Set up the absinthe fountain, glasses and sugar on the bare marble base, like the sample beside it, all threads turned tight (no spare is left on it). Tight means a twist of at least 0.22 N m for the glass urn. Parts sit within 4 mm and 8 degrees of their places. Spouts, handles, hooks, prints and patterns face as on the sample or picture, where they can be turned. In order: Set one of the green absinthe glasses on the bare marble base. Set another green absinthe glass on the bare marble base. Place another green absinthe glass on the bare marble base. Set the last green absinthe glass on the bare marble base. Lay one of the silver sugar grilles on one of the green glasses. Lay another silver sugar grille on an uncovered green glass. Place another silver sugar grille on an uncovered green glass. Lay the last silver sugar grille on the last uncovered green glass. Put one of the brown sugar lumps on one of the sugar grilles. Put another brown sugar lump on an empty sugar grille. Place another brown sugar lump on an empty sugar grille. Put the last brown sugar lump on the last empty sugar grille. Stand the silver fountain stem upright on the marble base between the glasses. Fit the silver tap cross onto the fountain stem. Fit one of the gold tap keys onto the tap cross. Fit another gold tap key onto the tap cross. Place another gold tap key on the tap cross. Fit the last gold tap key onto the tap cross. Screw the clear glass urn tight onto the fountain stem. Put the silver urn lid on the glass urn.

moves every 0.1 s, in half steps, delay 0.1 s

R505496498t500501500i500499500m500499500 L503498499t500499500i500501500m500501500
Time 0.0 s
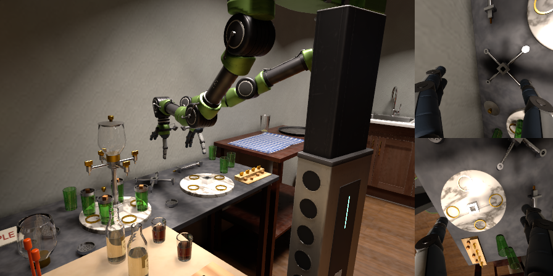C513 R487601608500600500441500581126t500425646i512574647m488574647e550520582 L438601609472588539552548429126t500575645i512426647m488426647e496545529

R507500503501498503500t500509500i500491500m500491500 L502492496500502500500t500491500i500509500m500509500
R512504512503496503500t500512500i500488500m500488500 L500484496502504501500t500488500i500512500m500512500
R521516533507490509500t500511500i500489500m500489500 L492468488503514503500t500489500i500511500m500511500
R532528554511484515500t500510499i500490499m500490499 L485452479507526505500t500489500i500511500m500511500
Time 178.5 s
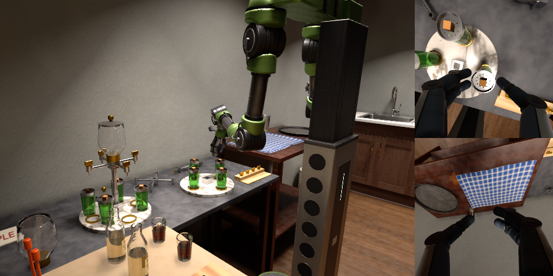C513 R669529721467587537425500434034t500474646i512525647m488525646e652552644 L517611626482598502555509583044t500532645i512470647m488470647e545568529

L455484551508564560500
L461482553506564559500
L468480556506566559500
L476480557503566560500
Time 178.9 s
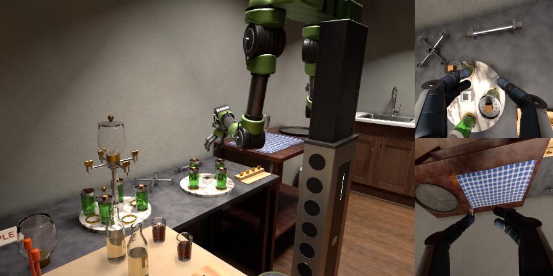C513 R669529721467587537425500434034t500474646i512525647m488525646e652552644 L508608635452586519576530558045t500532645i512470647m488470647e545568532

L483480558503566560500
L493480560501566559500
L500480558500568558500
L508478560498568558500
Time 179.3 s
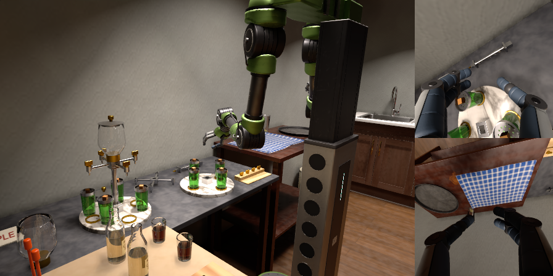C513 R669530721467587537425500434034t500474646i512525647m488525646e652552644 L505605646438567541578555530045t500532645i512470647m488470647e546567534

L515480558497568555500
L522482557497568555500
L530484553494568556500
L537488552492568555500
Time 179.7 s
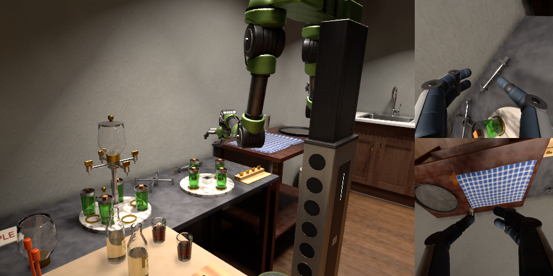C513 R669530721467587537425500434034t500474646i512525647m488525646e652552644 L507601656440548563563577501045t500532645i512470647m488470647e546567536

L545490549492568555500
L550496547490568554500
L554500542490568554500
L558504537488568556500
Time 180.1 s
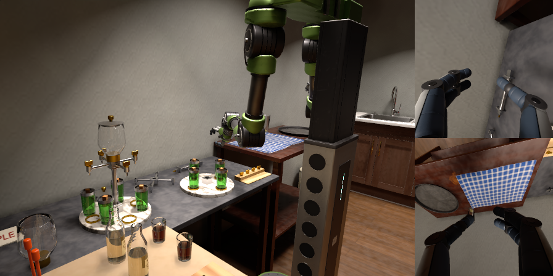C513 R669530721467587537425500434034t500474646i512525647m488525646e652552644 L514600665454535582533592478045t500532645i512470647m488470647e547567537

L562506532486568555500
L564512529486568555500
L566516523484568554500
L567522517484568554500
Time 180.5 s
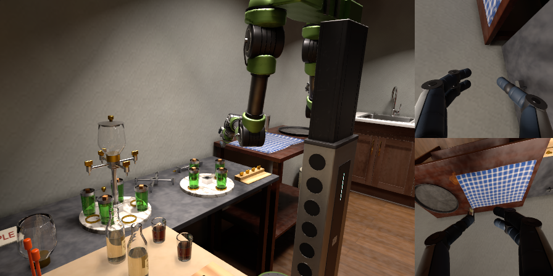C513 R669529721467587537425500434034t500474646i512525647m488525646e652552644 L525601671477531592493594466045t500532645i512470647m488470647e548566539

L566526512482568553500
L564532507481568555500
L564534503481566555500
L560538497481566555500
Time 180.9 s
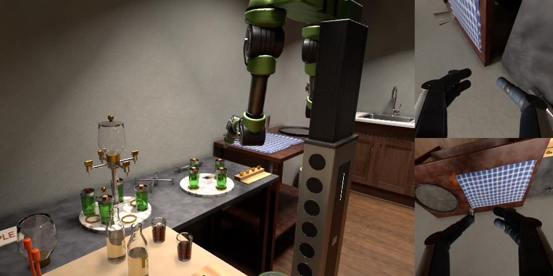C513 R669529721467587537425500434034t500474646i512525647m488525646e652552644 L536606673502537593453582468045t500532645i512470647m488470647e549566541

L559540494480566554500
L555544488480566554500
L550546484479564556500
L545548480477564555500
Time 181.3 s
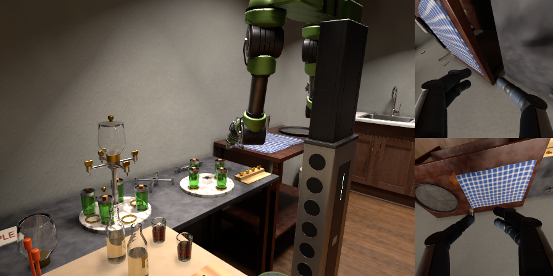C513 R669530721467587537425500434034t500474646i512525647m488525646e652552644 L545613673521551583422560483045t500532645i512470647m488470647e550565543

L540548477477564555500
L535550473477564555500
L529550473476564557500
L523550471476562557500
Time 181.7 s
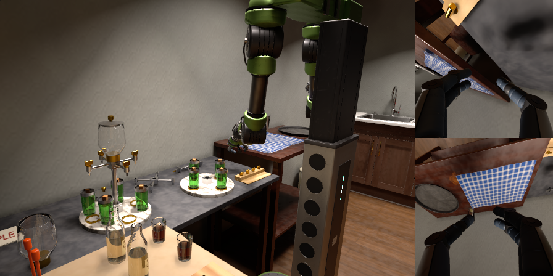C513 R669530721467587537425500434034t500474646i512525647m488525646e652552644 L552621669530569566406533508045t500532645i512470647m488470647e551565544

L515548469476562557500
L509548467476562557500
L505548467476560557500
L501544472477556555500
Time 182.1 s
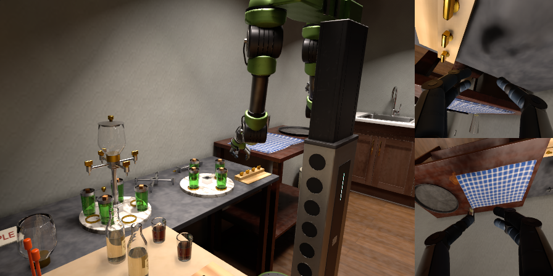C513 R669530721467587537425500434034t500474646i512525647m488525646e652552644 L555630664525585546408506539045t500532645i512470647m488470647e552564546

L497540475479548550500
L497532481484538539500
L495524485489526526500
hold
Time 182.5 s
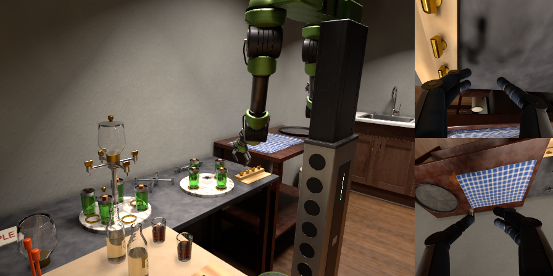C513 R669530721467587537425500434034t500474646i512525647m488525646e652552644 L554637660511594531422488561045t500532645i512470647m488470647e554563548

L499506493498506506500
L500500496
hold
L501498498
L501498498500500500500
B502502500
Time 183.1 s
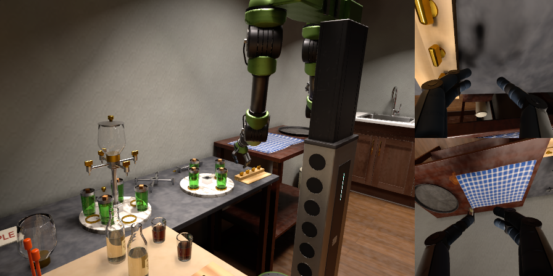C513 R669529721467587537425500434034t500474646i512525647m488525646e652552644 L554638659508595529425486565045t500532645i512470647m488470647e554563549

B508506500
B517513500
B527521500
B536528500
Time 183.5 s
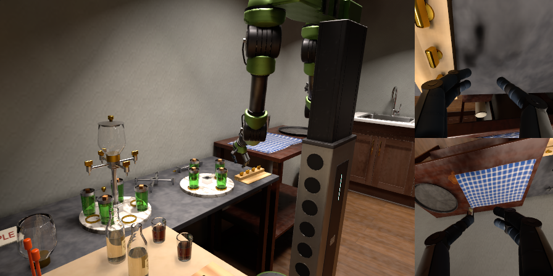C513 R668530721467587538425500434034t500474646i512525647m488525646e648552644 L552638660508595529425486565045t500532645i512470647m488470647e550563549

B543533500
B548537499
B551540499
B553541499
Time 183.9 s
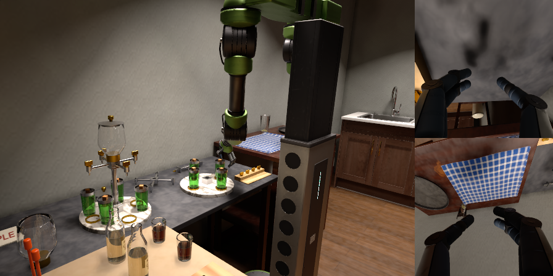C513 R643529723467587538425500434034t500474646i512525647m488525646e626552647 L528638662508595529425487565045t500532645i512470647m488470647e528563551

B553541500
B552541500
B549539500
B545535500
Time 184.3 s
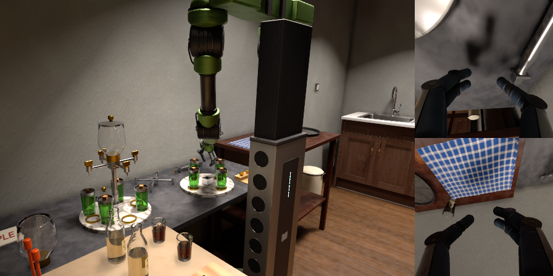C513 R616530726467587537425500434034t500474646i512525647m488525646e598552649 L500638665508595529425487565045t500532645i512470647m488470647e500563555

B539530500
B532524500
B523518499
B514511500
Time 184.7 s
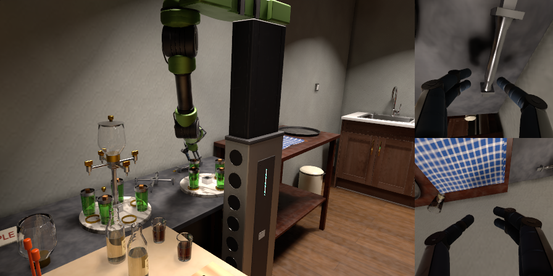C513 R594529728468587538425500434034t500474646i512525647m488525646e577552652 L478638668509595529425487565045t500532645i512470647m488470647e479563557

hold
hold
hold
hold
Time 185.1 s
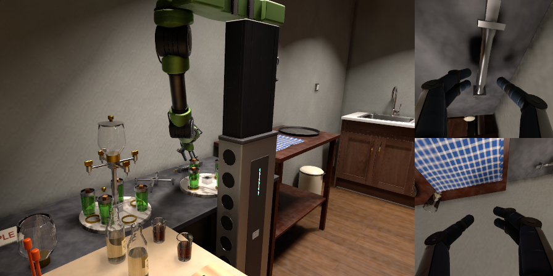C513 R590529729467587538425500434034t500474646i512525647m488525646e573552652 L474638668508595529425487565045t500532645i512470647m488470647e474563557

hold
hold
hold
hold
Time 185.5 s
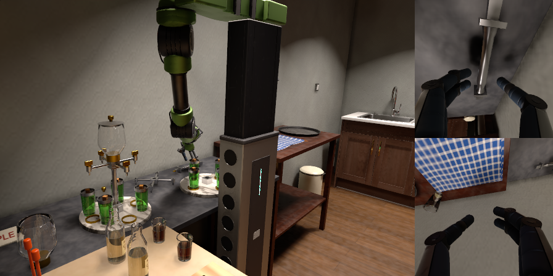C513 R590530729467587537425500434034t500474646i512525647m488525646e573552652 L474638668508595529425487565045t500532645i512470647m488470647e474563557

hold
hold
hold
hold
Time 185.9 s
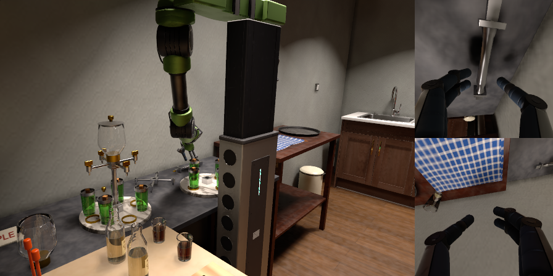C513 R590530729467587538425500434034t500474646i512525647m488525646e573552652 L474638668508595529425487565045t500532645i512470647m488470647e474563557

hold
Lt500499500i500502500m500502500
Lt500495500i500505500m500505500
hold
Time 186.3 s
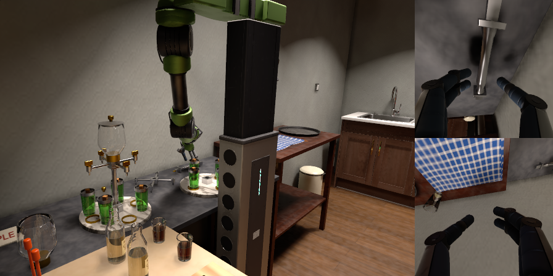C513 R590529729467587538425500434034t500474646i512525647m488525646e573552652 L474638668508595529425487565045t500532645i512470647m488470647e474563557

Lt500495500i500505500m500505500
Lt500499500i500501500m500501500
Lt500495499i500504499m500504499
Lt500499500i500501500m500501500
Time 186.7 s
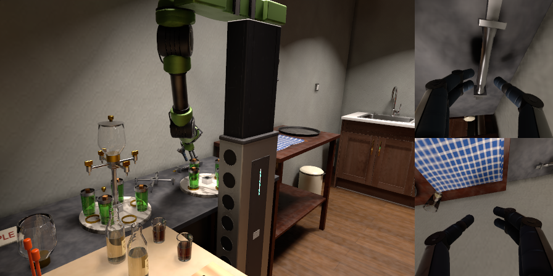C513 R590530729467587538425500434034t500474646i512525647m488525646e573552652 L474638668508595529425487565031t500525645i512476646m488476646e474563557

Lt500496499i500503499m500503499
Lt500500501i500500501m500500501
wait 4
L497504497
L493512495500502500500
L492530494
L492544494
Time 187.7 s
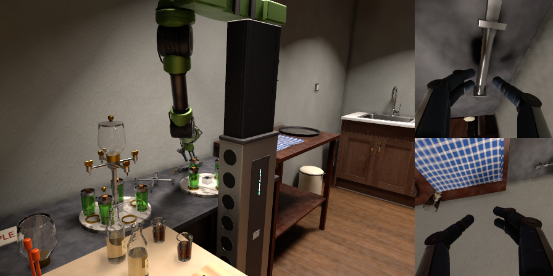C513 R590530729467587538425500434034t500474646i512525647m488525646e573552652 L474639668508595529425487565031t500524646i512477647m488476647e474563557

L493546495
L497536497
L499522497
hold
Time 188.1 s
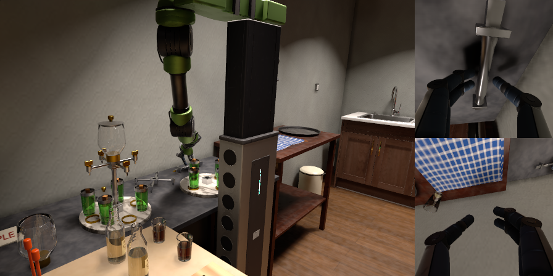C513 R590530729467587538425500434034t500474646i512525647m488525646e573552652 L473646668509595529426487566031t500524646i512477647m488476647e474562560

hold
hold
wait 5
Lt500494500i500506500m500506500
hold
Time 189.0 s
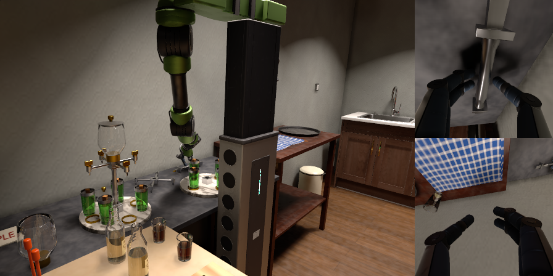C513 R590530729467587538425500434034t500474646i512525647m488525646e573552652 L473647668509595529426487566031t500524646i512477647m488476647e474562561

L498498499t500494500i500506500m500506500
Lt500494499i500506499m500506499
Lt500499499i500506499m500501499
L501498498t500493498i500506498m500507498
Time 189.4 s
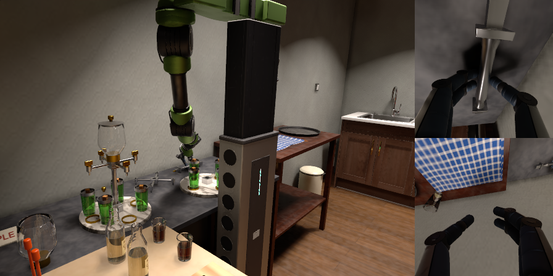C513 R590529729467587538425500434034t500474646i512525647m488525646e573552652 L473647668509595529426487566020t500519646i512483647m488481647e474562561

Lt500481491i500514494m500516494
Lt500470484i500522490m500524490
L501494498t500468482i500525488m500527488
L501488498
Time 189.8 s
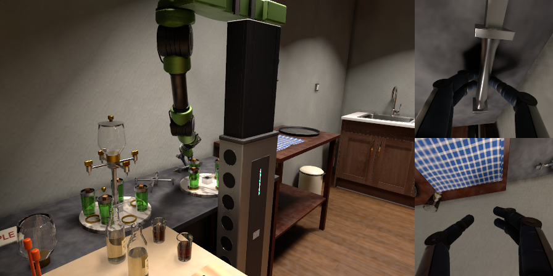C513 R590530729467587537425500434034t500474646i512525647m488525646e573552652 L473647668509595529426487566016t500517645i512484647m488482647e474562561

L499476497m500527487
L499464497
L499452497
L500446496
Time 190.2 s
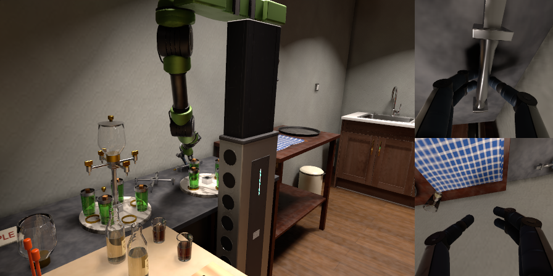C513 R590530729467587538425500434034t500474646i512525647m488525646e573552652 L473645668509595529426487566016t500516644i512484647m488482647e474562560

L500450496
L502460496
L501474498
L501484498
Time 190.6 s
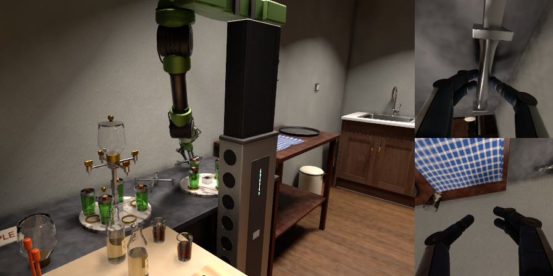C513 R590529729467587538425500434034t500474646i512525647m488525646e573552652 L473637668509595529426487566015t500516644i512484647m488482647e474563557

hold
hold
hold
L500488496501500498500
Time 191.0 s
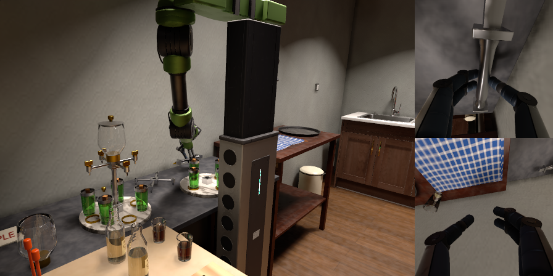C513 R590530729467587537425500434034t500474646i512525647m488525646e573552652 L473636668509595529426487566015t500516644i512484647m488482647e474563556

L500476494
L501452492500496494500
L502428486500492489500
L503404477498482480500
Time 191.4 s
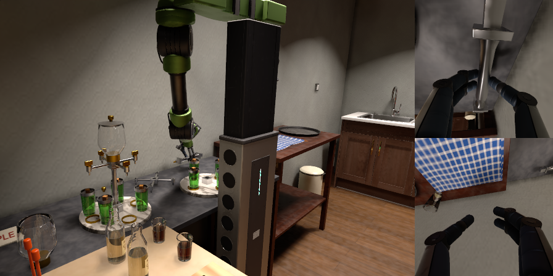C513 R590530729467587537425500434034t500474646i512525647m488525646e573552652 L473631667510595529425488565015t500516644i512484647m488482647e473564555

L506392466495474470500
L511388453493462458500
L515394443490454450500
L519410434489446443500
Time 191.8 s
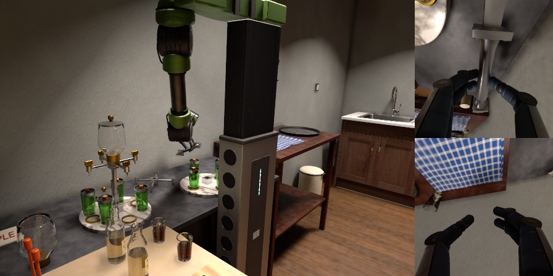C513 R590530729467587538425500434034t500474646i512525647m488525646e573552652 L474615662521593530415503553015t500516644i512484647m488482647e472565551

L519422432487442438500t500471484i500526487
L522438431485438437500
L523446434483438437500
L525454435481438436500
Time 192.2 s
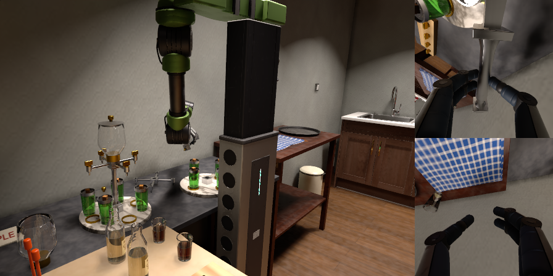C513 R590530729467587537425500434034t500474646i512525647m488525646e573552652 L477604653539586533409530527015t500516644i512484646m488483647e471567545

L526458437479438437500
L526462437477438436500
L528462438474438437500
L528466438474440437500
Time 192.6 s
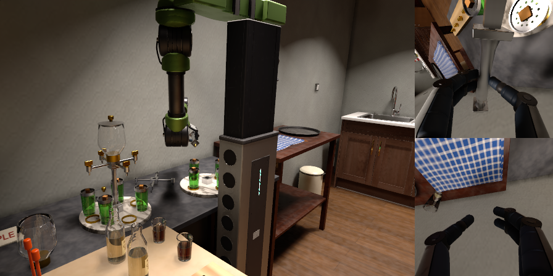C513 R590530729467587538425500434034t500474646i512525647m488525646e573552652 L482596643556572542425565488015t500516644i512484646m488483647e470568539

L527466440471440438500
L527470440470442438500
L525470441467444439500
L526472442465446438500
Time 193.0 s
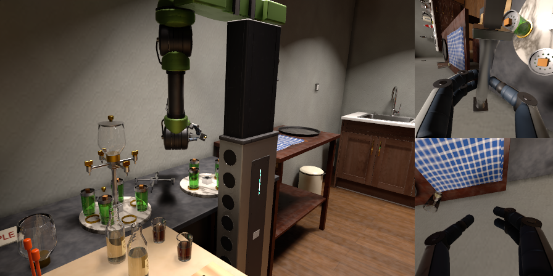C513 R590529729467587538425500434034t500474646i512525647m488525646e573552652 L487591634562559552459581457015t500516644i512485646m488483647e470569531

L527472440463448437500
L528474438462450435500
L528476438460454434500
L528480438459456433500
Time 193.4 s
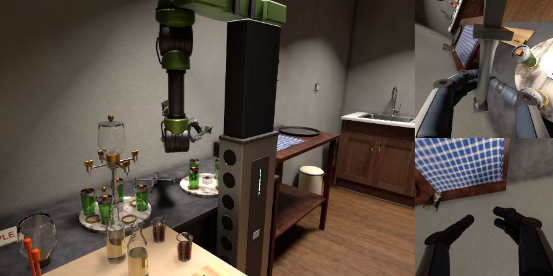C513 R590530729467587537425500434034t500474646i512525647m488525646e573552652 L491587626564549559498578437015t500516644i512485646m488483646e471569522

L529484436459460433500
L528494433457464432500
L528504433457468430500
L526524433457472430500
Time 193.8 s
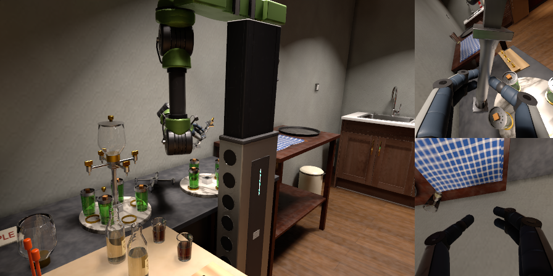C513 R590529729467587538425500434034t500474646i512525647m488525646e573552652 L495584616566539564539555426015t500516644i512485646m488483646e474568512

L525544435460478434500
L522568442466484441500
L515586452474488453500
L510594465481494466500
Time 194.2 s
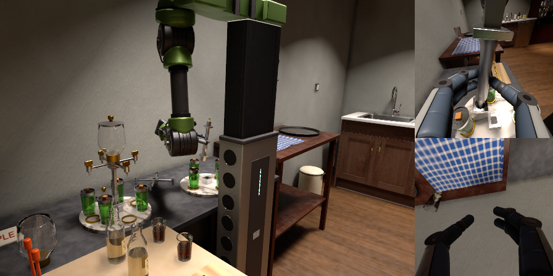C513 R590529729467587538425500434034t500474646i512525647m488525646e573552652 L500592606570528566564514425015t500516644i512484646m488483646e479566502

L505590476490496478500
L504570486494498489500
L502550490
L500526494
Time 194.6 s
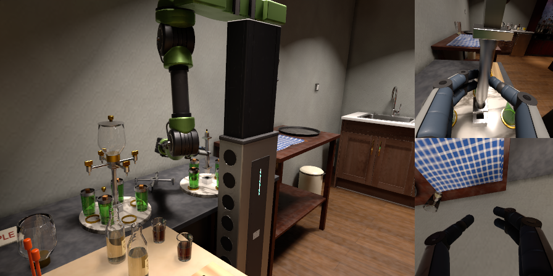C513 R590530729467587538425500434034t500474646i512525647m488525646e573552652 L501605602572523566567501426015t500516644i512484646m488483646e480566502

hold
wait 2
L501500498
hold
L501500498498502499500
